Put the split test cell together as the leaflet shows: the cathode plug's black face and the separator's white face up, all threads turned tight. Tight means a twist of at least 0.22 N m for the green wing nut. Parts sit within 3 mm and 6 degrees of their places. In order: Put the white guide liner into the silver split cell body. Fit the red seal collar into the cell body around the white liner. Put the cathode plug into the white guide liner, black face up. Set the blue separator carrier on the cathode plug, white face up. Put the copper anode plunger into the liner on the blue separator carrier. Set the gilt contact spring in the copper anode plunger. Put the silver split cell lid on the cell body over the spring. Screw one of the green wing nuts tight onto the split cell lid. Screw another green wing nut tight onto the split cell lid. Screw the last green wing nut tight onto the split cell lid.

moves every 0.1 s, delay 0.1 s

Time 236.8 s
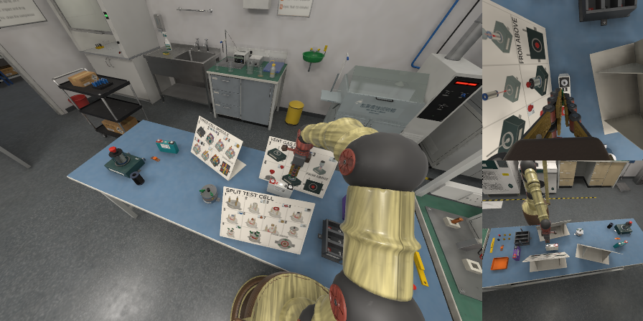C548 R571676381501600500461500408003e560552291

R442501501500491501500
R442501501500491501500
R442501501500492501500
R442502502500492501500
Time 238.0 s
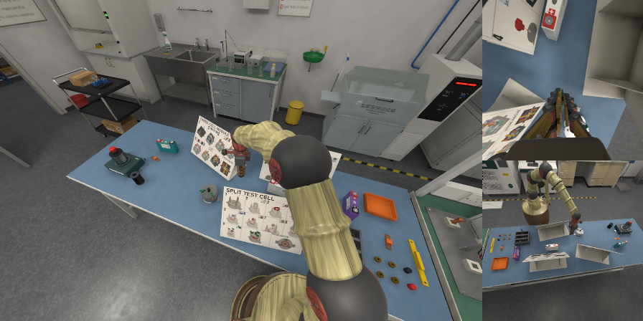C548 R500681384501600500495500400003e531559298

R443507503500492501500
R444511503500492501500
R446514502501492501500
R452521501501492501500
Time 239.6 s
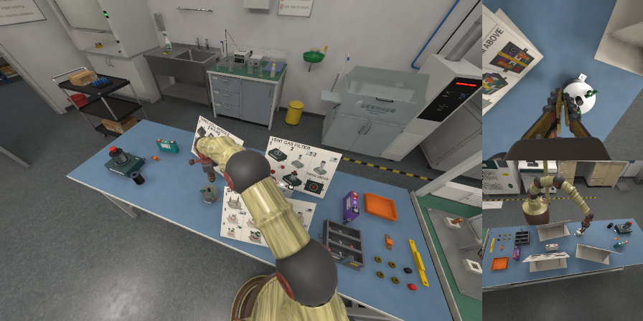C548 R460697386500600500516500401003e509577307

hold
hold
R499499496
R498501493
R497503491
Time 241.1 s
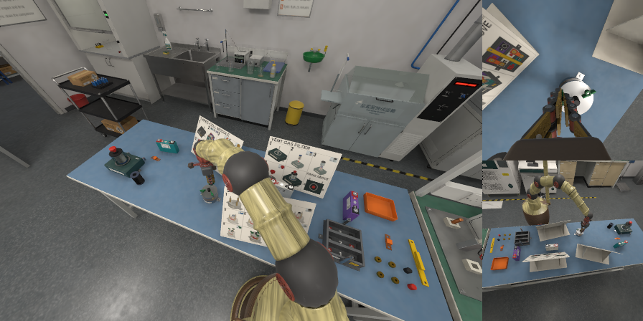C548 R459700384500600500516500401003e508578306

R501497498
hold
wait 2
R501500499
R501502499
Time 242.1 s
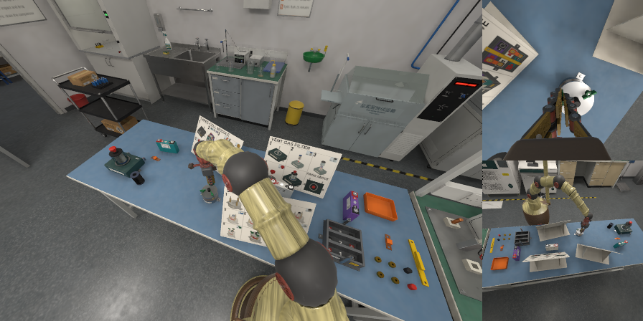C548 R459702384500600500516500401003e508579307

hold
hold
hold
hold
R501499499501518500500
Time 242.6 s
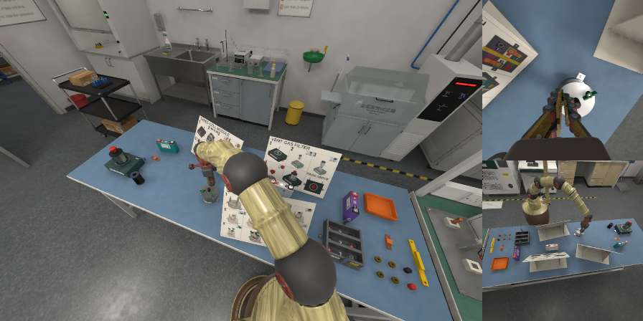C548 R459703384500600500516500401003e508579307

R501499499501537500500
R501499499501547500500
R501499499500548501500
R501499499500548501500
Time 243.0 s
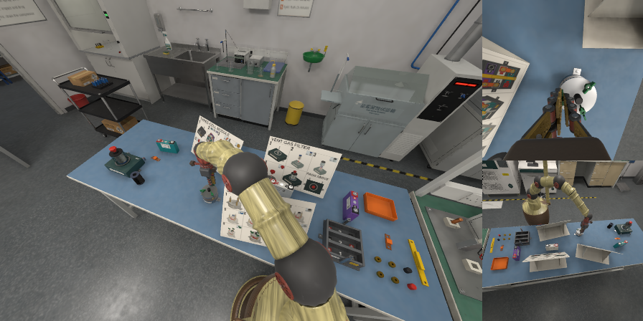C548 R459703384500600500476500403003e507579307

R501499499501546500500
R501499499501530500500
R501499499501513500500
hold
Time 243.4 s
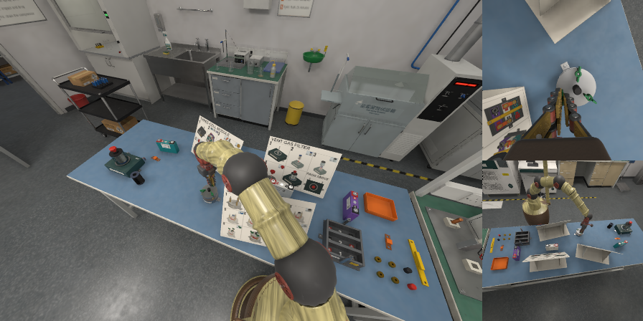C548 R459703384500600500427500431003e508579307

hold
R501499499500500500510
R501499499500500500506
hold
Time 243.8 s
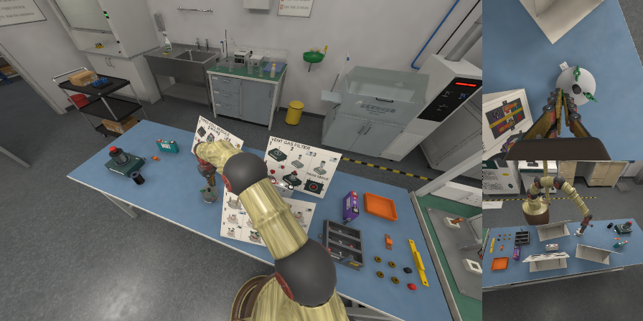C548 R459703384500600500426500433003e507579307

hold
hold
hold
hold
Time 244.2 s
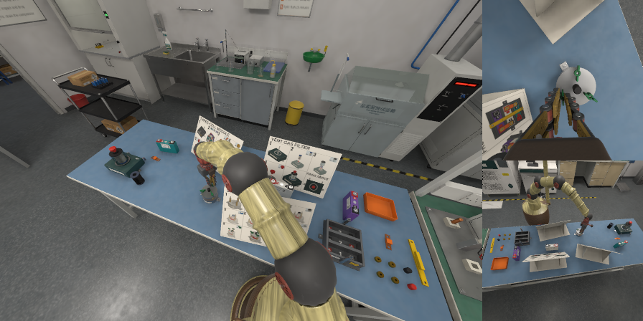C548 R459703384500600500426500433011e507579307

R500498499
R500496499500500500507
R501492499
R501488498501496500500
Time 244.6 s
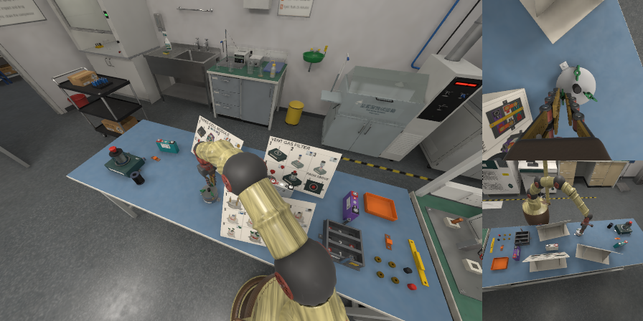C548 R459703384501600500426500433012e507579307

R501489498501477500500
R501493498500455500500
R501498498499442500500
R501499499499440500500
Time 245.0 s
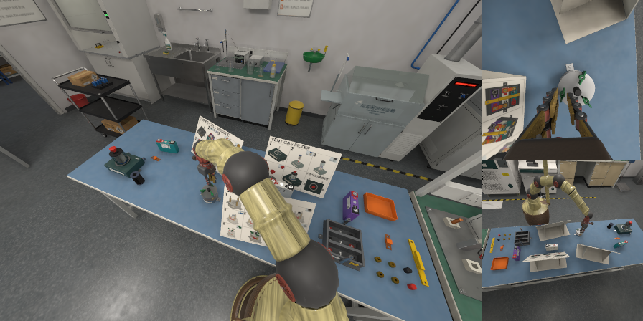C548 R459700384500600500458500409019e508577306

R501498499500440500500
R501498499500440500500
R501497498500439499500
R501498498500439499500
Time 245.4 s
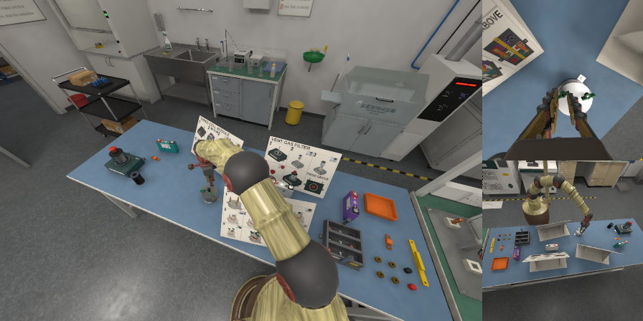C548 R459700384500600500539500408019e508577306

R501498499500439500500
R501498499499440500500
R501498499499440500500
R501498498500440499500
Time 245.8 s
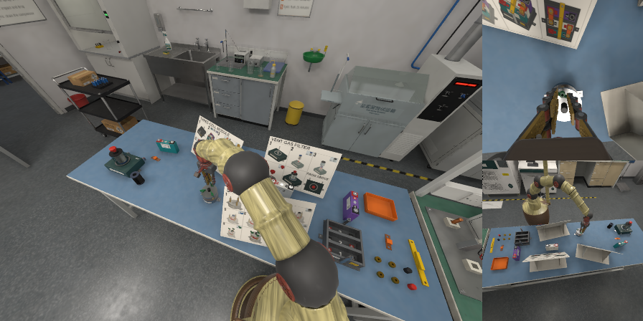C548 R459700384500600500594500467019e508578306

R501498498500439500500
R501498498500439500500
R501498499500439500500
R501498499500440499500
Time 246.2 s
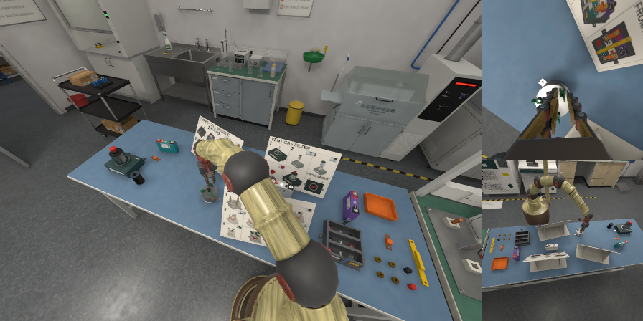C548 R459700384500600500587500548019e508578306

R501498499500440499500
R501498498500439500500
R501498498500439500500
R501498499500440500500
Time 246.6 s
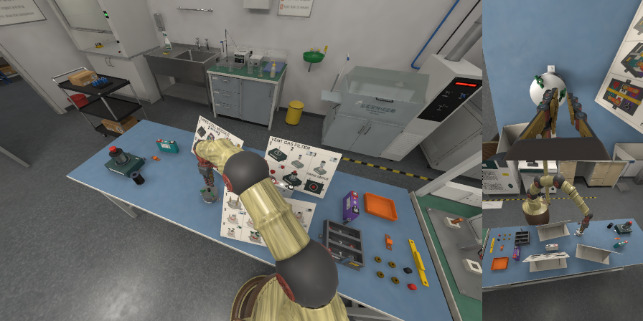C548 R459700384500600500522500597019e508578306

R500498499500440499500
R501498499500439499500
R500498498500439500500
R501498498500440500500
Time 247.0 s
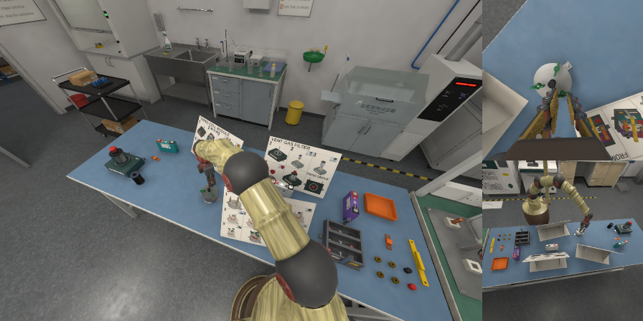C548 R459700384501600500443500582019e508578306

R501498499500440500500
R501498499500439499500
R501498499500439499500
R501499498500443500500
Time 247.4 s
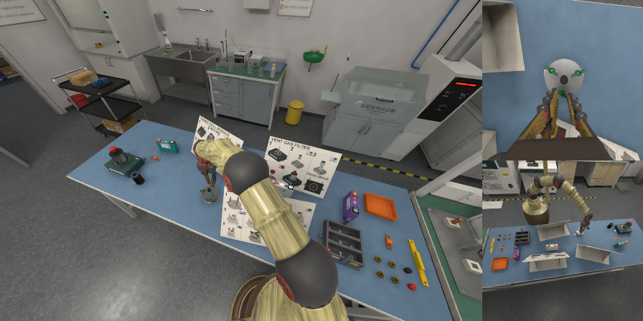C548 R459700384501600500401500512019e508578306

R501502498499459500500
R501506498500477500481
R501506499
R501503499
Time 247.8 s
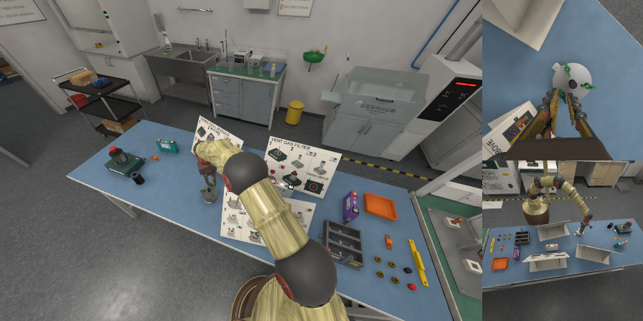C548 R459702384500600500407500463019e508578307

R501500499500504500500
R501499498500511500500
R501499498500529500500
R501498499500547500500
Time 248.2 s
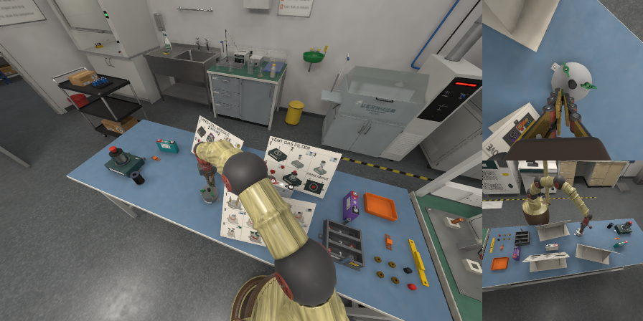C548 R459703384500600500404500472004e508579307

R501498499500558501500
R501498499501561501500
R501498499501561500500
R501498499500561500500
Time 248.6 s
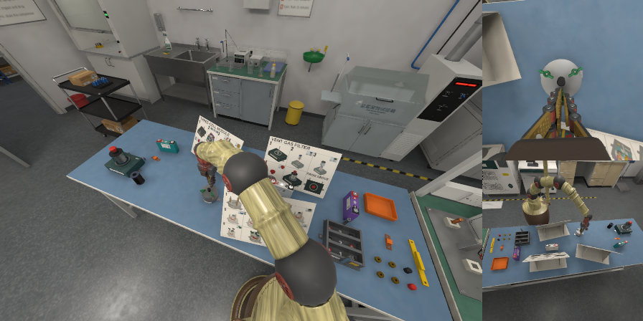C548 R459703384500600500413500549003e508579307

R502498499501561500500
R502498499501561500500
R502498499501560500500
R502498499500560500500
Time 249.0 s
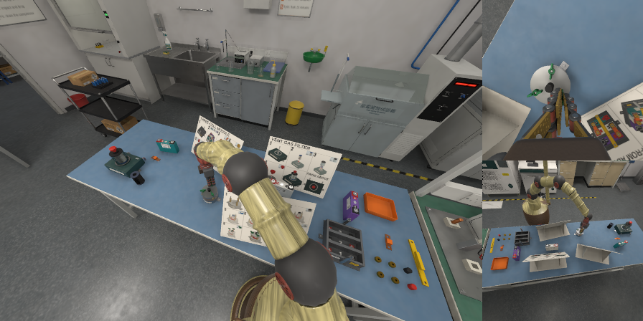C548 R459703384500600500478500597003e508579307

R502498499500560500500
R502498499500561500500
R502497498501561500500
R502497498501561500500
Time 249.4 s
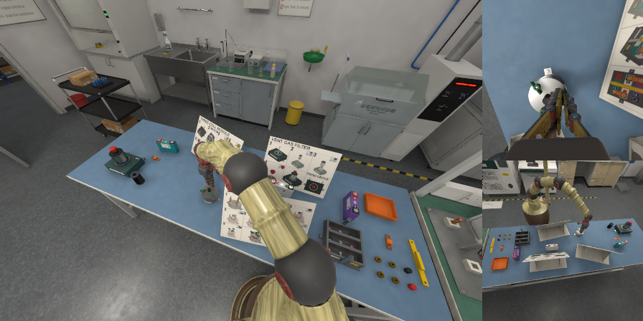C548 R459703384500600500557500582003e508579307

R502497498501560500500
R502497498501561501500
R502497498501561501500
R502497498501561501500
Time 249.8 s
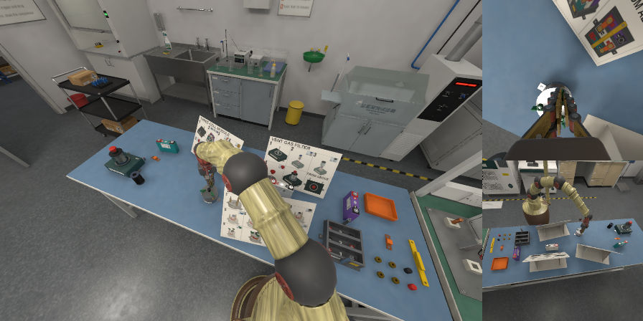C548 R459703384500600500599500512003e508579306

R502497498501560500500
R501497498501560500500
R501497498501561500500
R501497498501561500500
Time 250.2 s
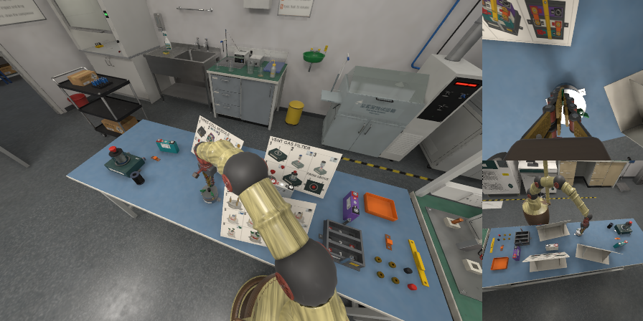C548 R459703384500600500576500435003e508579307

R501497498500561500500
R501497499500560500500
R501497499500560500500
R501497499501561500500
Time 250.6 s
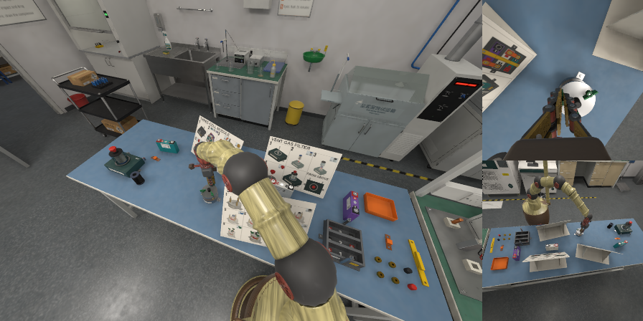C548 R459703384500600500502500400003e508579307

R501497499501561500500
R501497499501557500500
R501497499501537500500
R501497499501516500500
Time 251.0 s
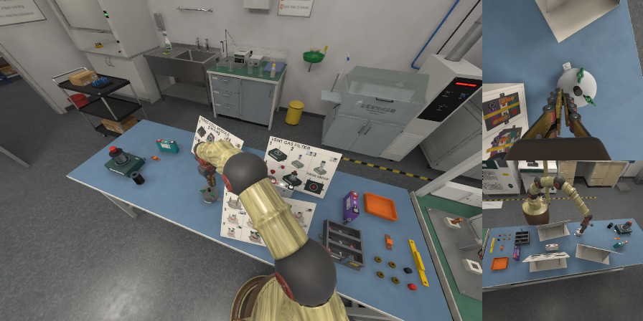C548 R459703384500600500430500429003e508579307

hold
hold
R501497499500500500510
R501497499500500500506
hold
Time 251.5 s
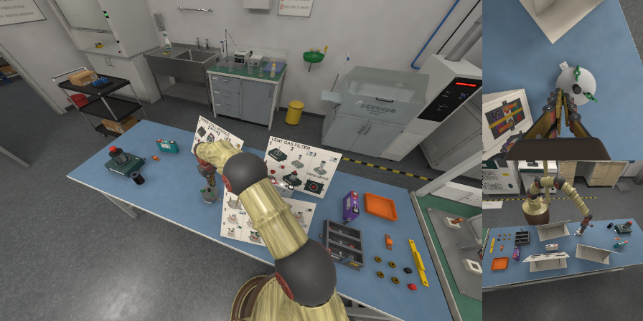C548 R459703384501600500425500433003e508579307

hold
R501498498
hold
hold
hold
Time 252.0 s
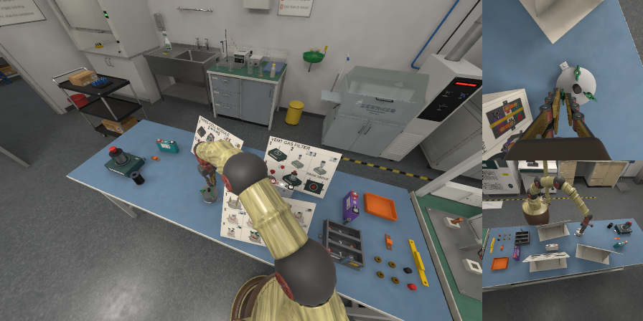C548 R459703384501600500425500433012e508579307

R501498498500500500507
R501493499
R501488499500496500500
R501488499500477501500
R501494498500455500500
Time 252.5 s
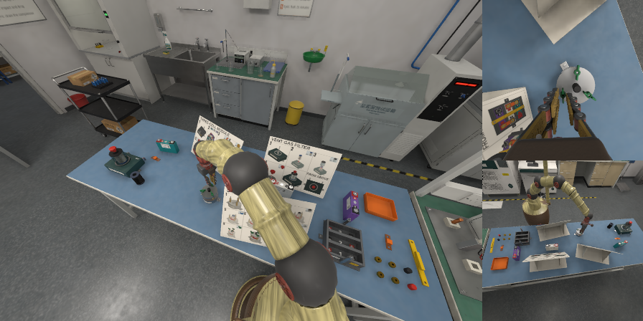C548 R459701384501600500428500430018e508578306

R501498498500442500500
R500499498500440500500
R501499499500440500500
R501498499500439499500
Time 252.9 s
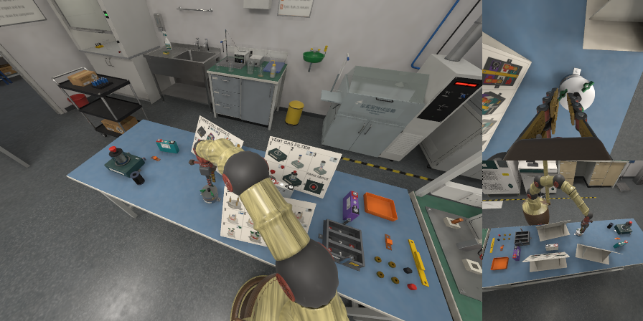C548 R459700384500600500498500400019e508578306

R501498498500439499500
R501498498500439500500
R502498498499440500500
R502498499499440500500
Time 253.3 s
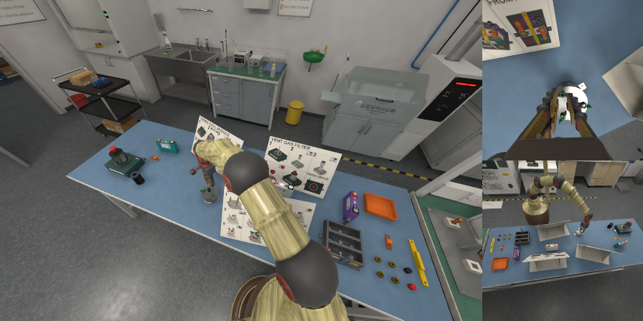C548 R459700384500600500573500432019e508578306

R501498499500439499500
R500498499500439500500
R500497498500439500500
R501498499500440500500
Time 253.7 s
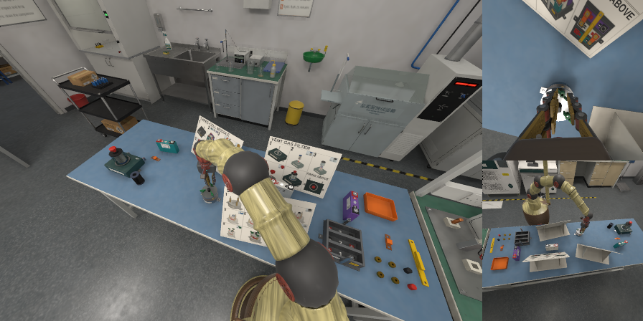C548 R459700384500600500600500509019e508578306

R501498499500440499500
R501498499500440499500
R501498498500439500500
R501498498500439500500
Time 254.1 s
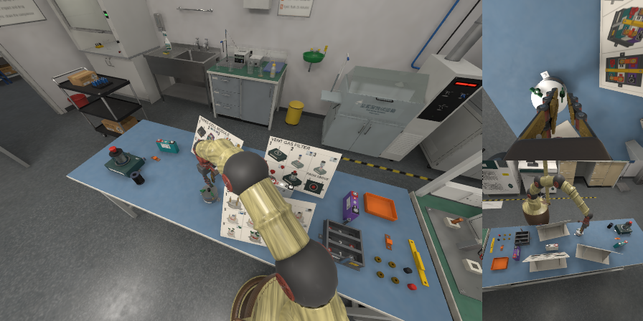C548 R459700384500600500560500580019e508578306

R501498498500439500500
R501498499500440499500
R501498499500440499500
R500498499500440500500
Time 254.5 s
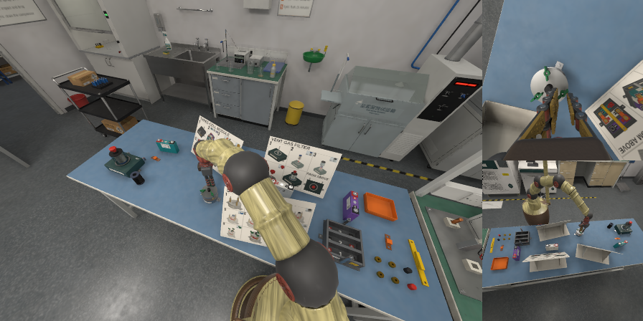C548 R459700384500600500481500598019e508578306

R500498499500439500500
R501498499500439500500
R501498498500439499500
R501498498500440499500
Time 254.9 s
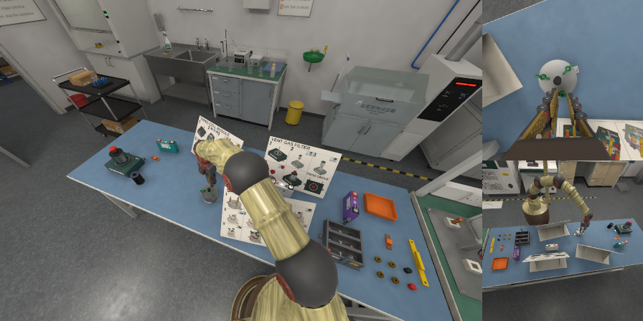C548 R459700384500600500414500551019e508578306

R501498498500440500500
R501498499499443500500
R502502499500459500500
R501506499500477500481
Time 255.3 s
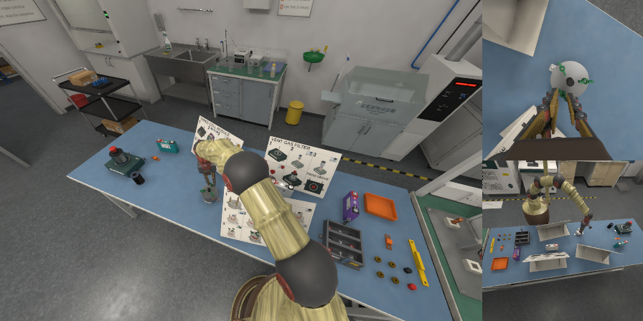C548 R459700384500600500403500474019e508578306

R501507498500491500500
R500503499500498500500
R501500498500504500500
R501499498500511500500
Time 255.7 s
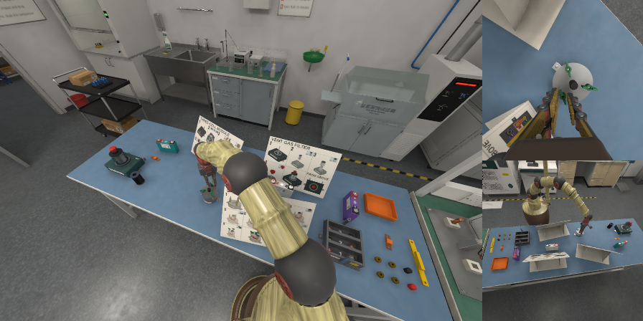C548 R459703384500600500407500463019e508579307

R501498498501529500500
R501498499501548500500
R501498499501558501500
R501498499500560501500
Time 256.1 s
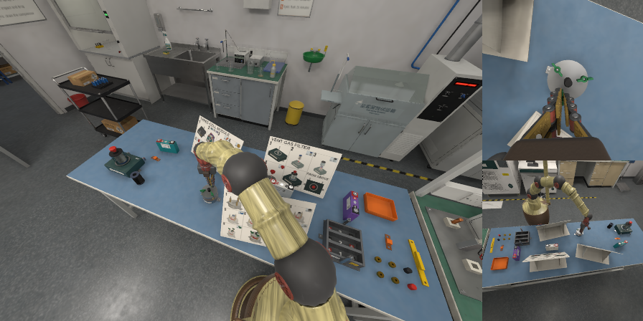C548 R459703384500600500400500509003e508579307

R502498499500561500500
R502498499500561500500
R502498499501561500500
R502498499501561500500
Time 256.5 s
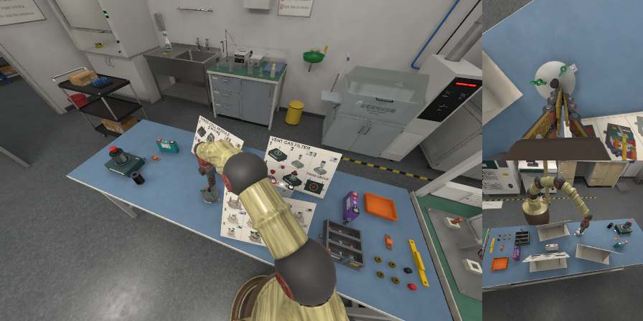C548 R459703384500600500440500580003e508579307

R502498499500561500500
R502498499500560500500
R502498499500560500500
R502498499501561500500
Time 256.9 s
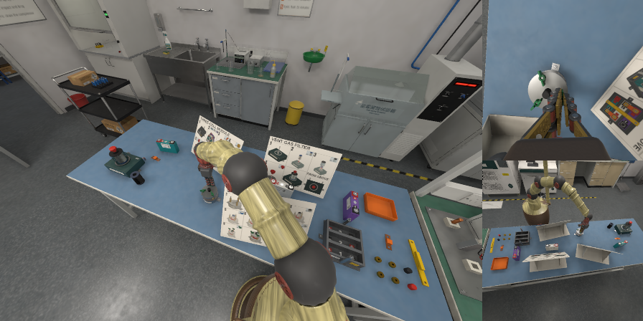C548 R459703384500600500519500598003e508579307

R502497498501561500500
R502497498501561500500
R502497498501560501500
R502497498501560501500
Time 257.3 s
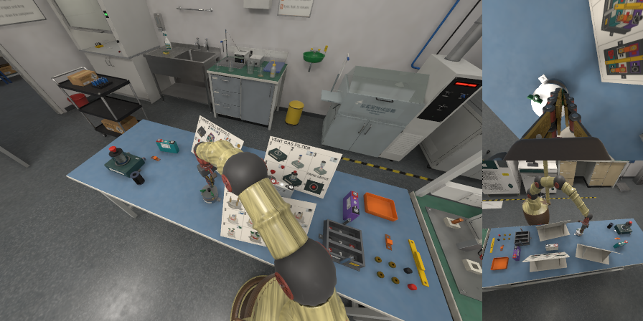C548 R459703384501600500586500551003e508579307

R502497498501561501500
R502497498501561500500
R502497498501561500500
R501497498501560500500
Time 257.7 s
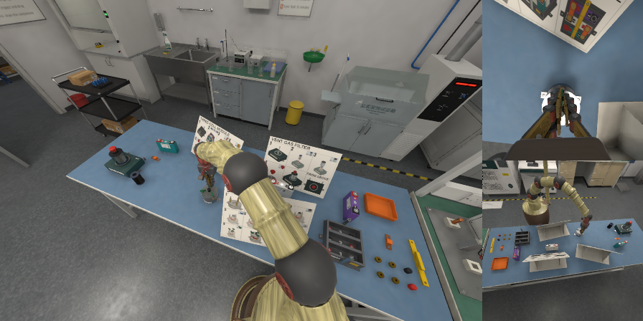C548 R459703384500600500596500471003e508579307

R501497498501560500500
R501497498501561500500
R501497498501561500500
R501497498501561500500
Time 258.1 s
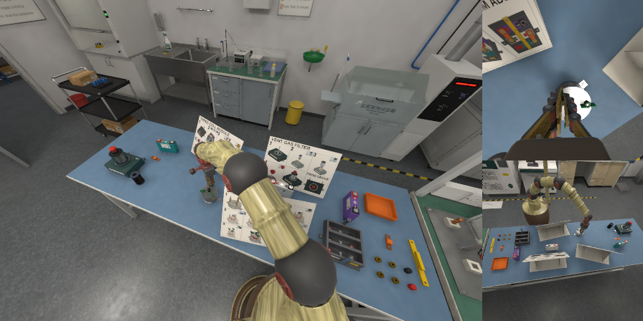C548 R459704384500600500542500409003e508579307

R501497499500560500500
R501497499500560500500
R501497499501561500500
R501497499501557500500
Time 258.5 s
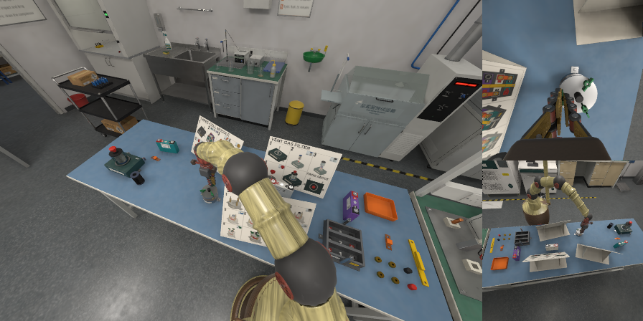C548 R459704384500600500461500408003e508579307

R501497499501538500500
hold
hold
hold
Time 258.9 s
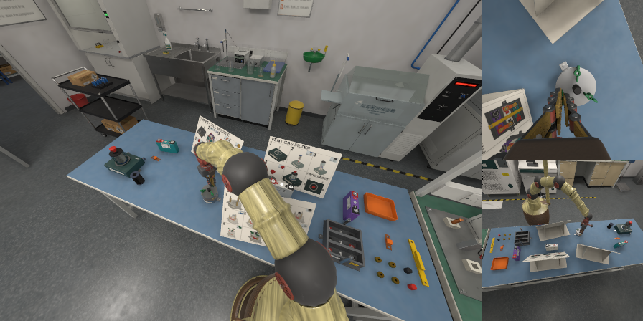C548 R459704384500600500426500433003e508579307

R501497499500500500510
R501497499500500500506
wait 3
R501498498
hold
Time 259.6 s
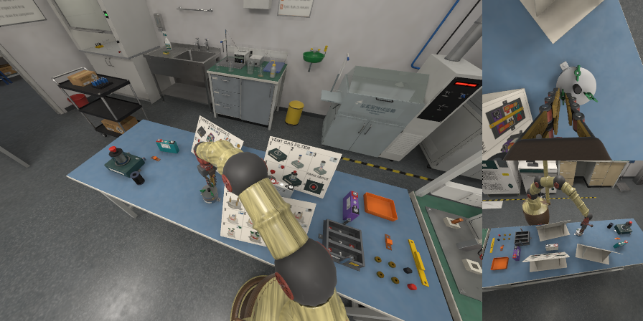C548 R459703384500600500426500433012e508579307

hold
R501496499500500500507
R501490499
R501488499500488500500
R501491498500465500500
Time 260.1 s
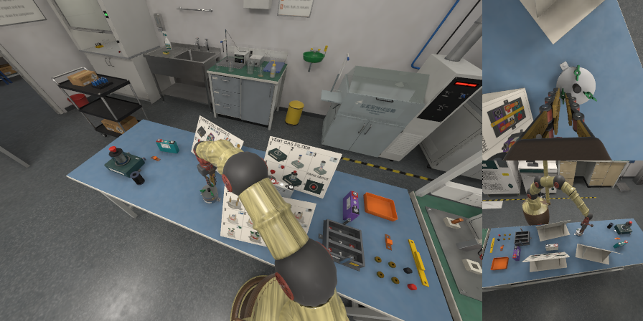C548 R459701384501600500426500433012e508579307

R501497497500447500500
R501499498500440500500
R501499499500440500500
R501498499499440500500
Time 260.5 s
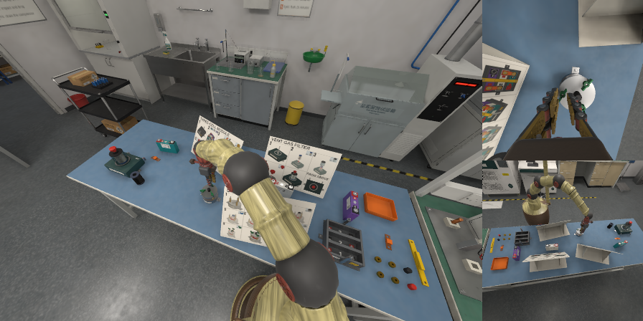C548 R459701384500600500488500401019e508578306

R501498499499440499500
R501498499500439499500
R501498498500439500500
R501497498500439500500
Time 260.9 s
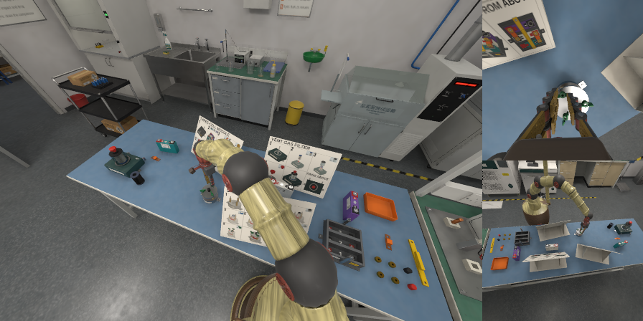C548 R459701384501600500566500424019e508578306

R501497498500440500500
R501498499500440500500
R501499499499440500500
R501499499500439499500
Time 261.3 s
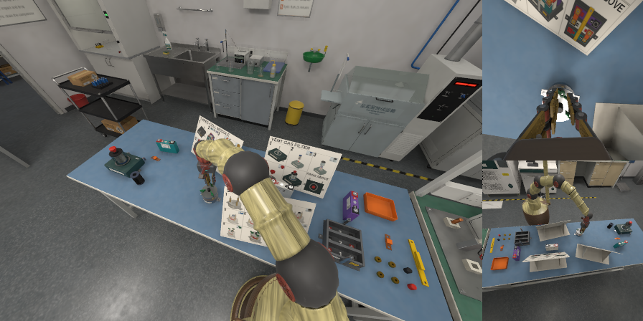C548 R459700384500600500600500498019e508578306

R500498499500439499500
R500497498500439500500
R501497498500440500500
R502498498500440500500
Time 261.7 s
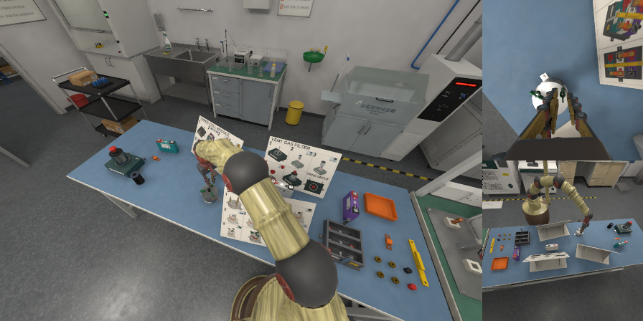C548 R459700384500600500568500573019e508578306

R501498499500439499500
R501499499500439499500
R500498499500440500500
R501498498500440500500
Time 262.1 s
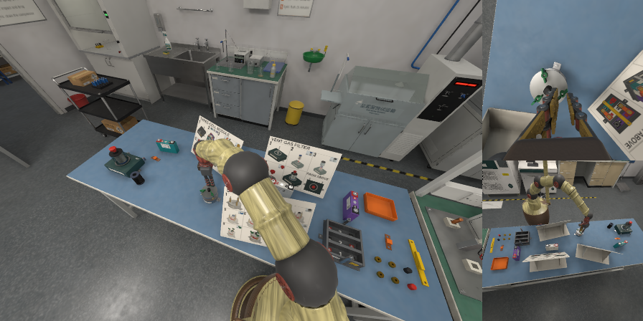C548 R459701384500600500491500600019e508578306

R501497499500439500500
R501498498500439499500
R501498499500440499500
R501498498500440500500
